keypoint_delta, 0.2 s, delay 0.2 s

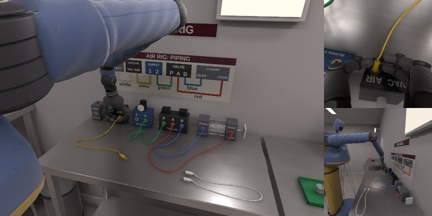R -245 594 1090, 6 97 22, -99 4 10, 23, tips 0 -23 158, 15 22 160, -15 22 160. Base. Camera 636, 1 43 90, 100 -1 0

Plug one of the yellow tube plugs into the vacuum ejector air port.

R500501499497500505505500504t500500500i500500500m500501500 B500500500
